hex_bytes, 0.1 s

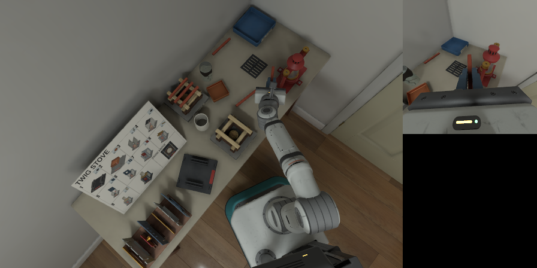R 181 1137 530, 17 48 86, 98 -9 -15, 10. Camera 1340, -8 96 27, 100 9 0

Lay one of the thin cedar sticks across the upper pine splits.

75374E75677D7E1889F20
